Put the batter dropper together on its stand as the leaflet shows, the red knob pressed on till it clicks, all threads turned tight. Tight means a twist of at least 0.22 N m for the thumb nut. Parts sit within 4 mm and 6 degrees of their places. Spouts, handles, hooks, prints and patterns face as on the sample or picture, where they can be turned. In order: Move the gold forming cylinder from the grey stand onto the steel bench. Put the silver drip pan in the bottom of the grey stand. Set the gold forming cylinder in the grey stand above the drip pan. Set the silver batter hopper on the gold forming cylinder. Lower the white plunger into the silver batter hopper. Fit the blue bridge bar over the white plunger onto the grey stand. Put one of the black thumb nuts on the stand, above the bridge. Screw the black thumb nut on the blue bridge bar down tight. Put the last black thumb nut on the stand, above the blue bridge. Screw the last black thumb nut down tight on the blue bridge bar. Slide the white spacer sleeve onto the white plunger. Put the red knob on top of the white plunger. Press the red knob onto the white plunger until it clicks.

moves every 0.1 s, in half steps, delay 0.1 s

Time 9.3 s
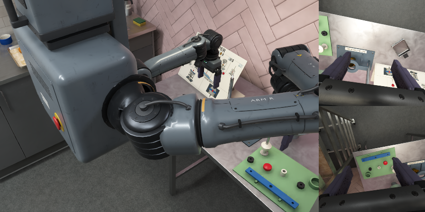C541 R584686420500600500442500581094e578591352 L550714536500600500442500581094e473667488

hold
R505500510500496498500
R514502525502490498500
R523504540504480496500
R532504549507472492500
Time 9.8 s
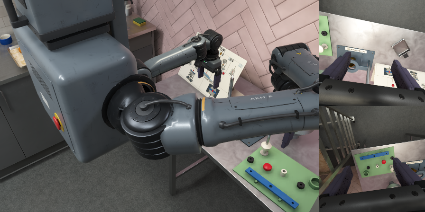C541 R586687425502600501435500576094e578592356 L550714535500600500442500581094e473667488

R538504553507468492500
R542504553509468493500
R544504548509468493500e498496528
R549504544509466493500
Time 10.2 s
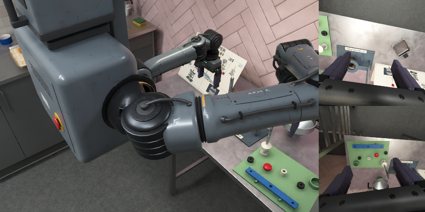C541 R595688436506600508419500558094e578592363 L550714536500600500442500581094e473667488

R553504540511466493500
R556504532510468495500
R556504525510468497500
R561504519510466495500
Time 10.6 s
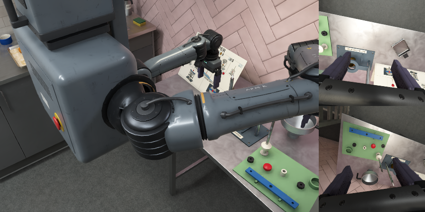C541 R607688444506598517407500536094e577593367 L550714536500600500442500581094e473667488

R561506515510466495500
R561502515510466497500
R553500512510470499500e496502524
R541500511508478499500e496502524
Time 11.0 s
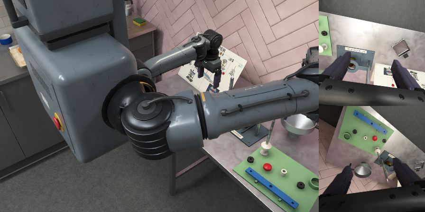C541 R620689447503597526401500512094e577595371 L550714536500600500442500581094e473667488

R525500510504486498500e499506514
hold
hold
hold
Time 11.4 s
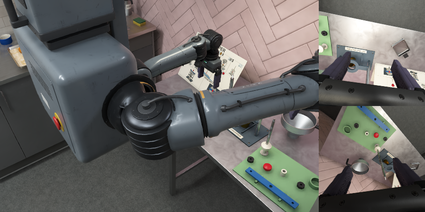C541 R623689448502596528400500505094e577596374 L550714535500600500442500581094e473667488

hold
B502502503
B506508511
B512516523
B519524535
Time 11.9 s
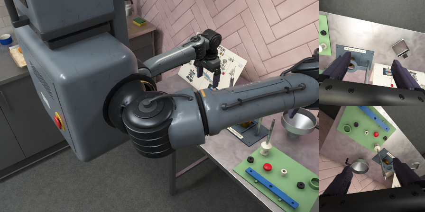C541 R623689454501596528400500503094e578596382 L547714540500600500440500580094e470667493

B524531545
B528538554
R500500502500500500500 B532544562
B535548568
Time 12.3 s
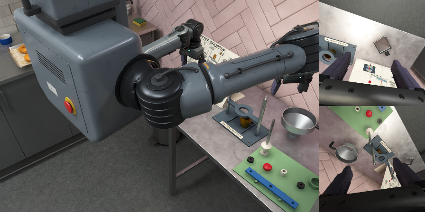C541 R613689497497596527401500489094e579596423 L525714571500600500429500570094e455667515

B537551572
B538554576
B539556578
B539555577
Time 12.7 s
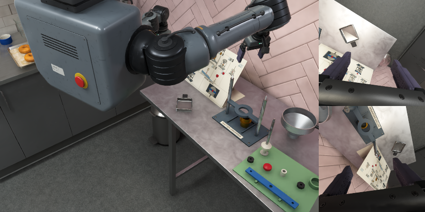C541 R586689560491596526406500466094e569596481 L484714612500600500415500553094e427667542

B538553574
B536550570
B533546565
B529541558
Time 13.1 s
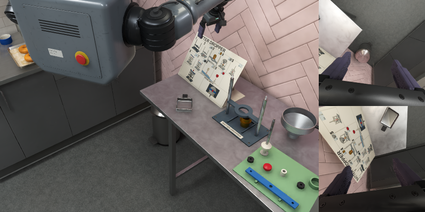C541 R546689615485596523416500446094e548596532 L435714643500600500405500532094e396667561

B525534550
B521528541
B516520530
B510512518
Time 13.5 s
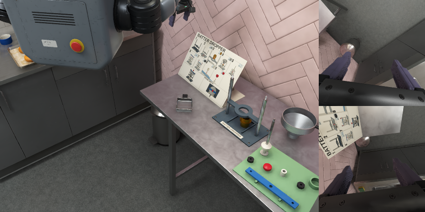C541 R514689644482596521424500435094e530596560 L400714656500600500402500518094e376667569

B504505507
hold
hold
hold
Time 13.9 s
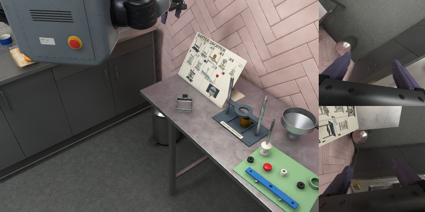C541 R509689648482596521426500433094e529596562 L395714657500600500401500516094e374667570

hold
L500500500
R500508500e500508500 L500508500e500508500
R500524500e500524500 L500524500e500524500
R500540498e500538500 L500540498e500538500
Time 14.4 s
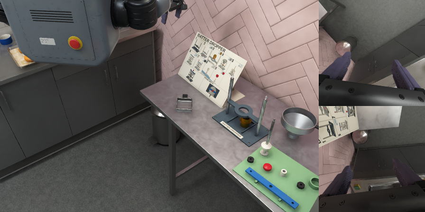C541 R509690648482596521426500433094e529599562 L395716658500600500401500516094e374669570

R500548500e500546500 L500548498e500542500
R500550500e500546502 L500550500e500542500
R500546500e500544500 L500546500e500540500
R500540500e500540500 L500540500e500540500
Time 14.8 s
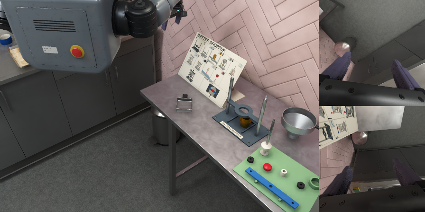C541 R509701648482596521426500433094e528609563 L395726657500600500401500516094e374679569

R500536500e500538500 L500536502e500540500
R500540500e500540500 L500540502e500540500
R500540500e500540500 L500540500e500540500
R500530500e500534498 L500532500e500540500
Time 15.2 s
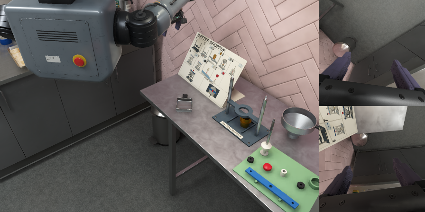C541 R509710648482596521426500433094e529617563 L395735658500600500401500516094e374687570

R500516500e500522498 L500516500e500530500
hold
hold
R500500500
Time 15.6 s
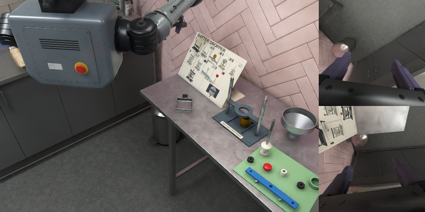C541 R509713648482596521426500433094e529620562 L395738658500600500401500516094e374691570

hold
R500502500500500500488
R509510487496498496500
R521522468491492491500
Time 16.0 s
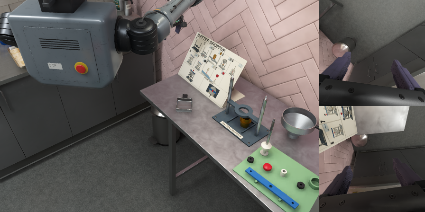C541 R510714647483597520426500433094e529620562 L395738658500600500401500516094e374691570

R534536445485488487500e510512495
R546548427481484482500e517522491
R550554420480482478500e517520491
R551554418480482476500e515522491
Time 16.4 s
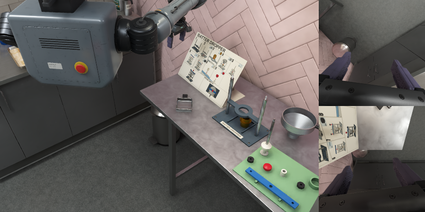C541 R519723632494600506434500425094e532623560 L395738657500600500401500516094e374691570

R551552418482482476500e515520489
R553552418482480476500e511516491
R550552420482480474500
R550554420484482473500e513526491
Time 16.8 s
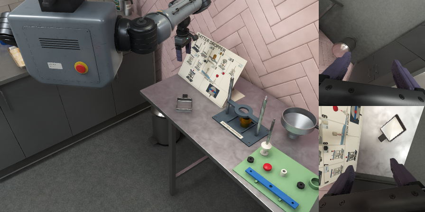C541 R530735615512599492446500416082e535627558 L395738657500600500401500516094e374691570

R550552420484482473500e513532489
R550552420484482475500e511530489
R550552422486482473500e511536489
R548550422488482473500e513536485
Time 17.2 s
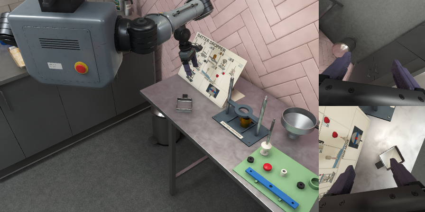C541 R541746597533593485458500409082e538634556 L395738658500600500401500516094e374691570

R546550421488482473500e505534492
R548548422490482471500
R548548424492482471500e503546490
R548550422492482471500e503554486
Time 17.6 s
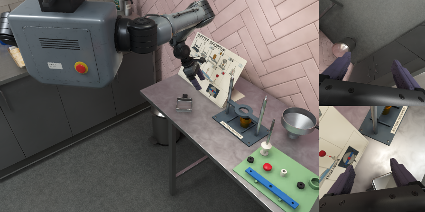C541 R552757580555582484472500404082e539643553 L395738658500600500401500516094e374691570

R550548422492482471500e504562480
R550546426494482469500e498566480
R552544426494482469500e498568474
R550542428496480472500e499570468
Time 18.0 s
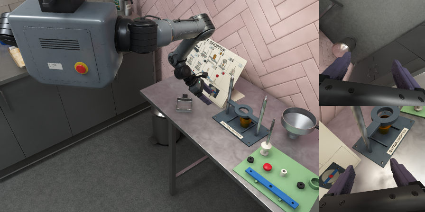C541 R563767563573567489485500401082e539656549 L395738658500600500401500516094e374691570

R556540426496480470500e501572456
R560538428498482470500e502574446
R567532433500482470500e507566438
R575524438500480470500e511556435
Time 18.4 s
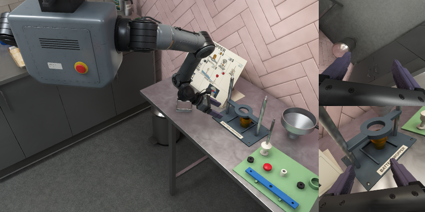C541 R576776548587549500500500400082e540672537 L395738657500600500401500516094e374691570

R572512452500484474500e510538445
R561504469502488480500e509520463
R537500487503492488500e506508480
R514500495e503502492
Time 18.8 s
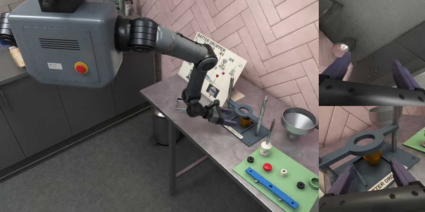C541 R589777540594534509509500400082e542678529 L395738657500600500401500516094e374691570

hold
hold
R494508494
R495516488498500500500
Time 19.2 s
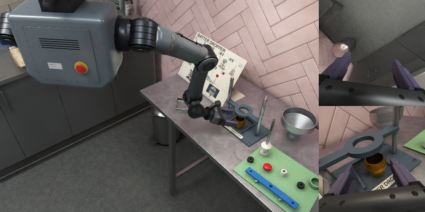C541 R589778539594534509509500400082e542678528 L395738658500600500401500516094e374691570

R517522491e499508492
R540522497e507502489
R544514501e507498491
R526510502e504498494
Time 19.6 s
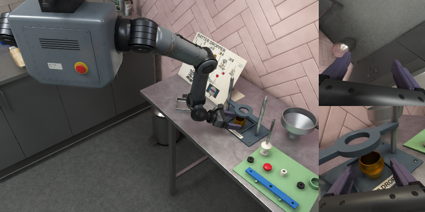C541 R595782538594534509509499400082e542680526 L395738657500600500401500516094e374691570

R510506503
L500500500
hold
R498500500500500500460
R500500500500500500460
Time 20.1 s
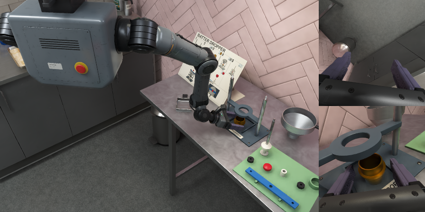C541 R597783539594534509509499400082e542680526 L395738657500600500401500516094e374691570

R500500500500500500460
hold
hold
R500500500500500500460
R500500500500500500460
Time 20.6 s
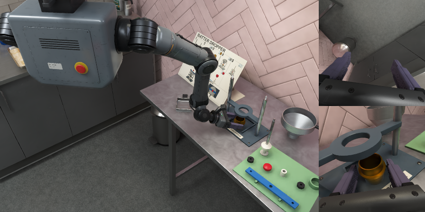C541 R597783539594534509509500400059e542680526 L395738657500600500401500516094e374691570

R500500500500500500490
R500500500500500500490
R500500500500500500490
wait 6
R500500498
hold
hold
R496488496
R491476489
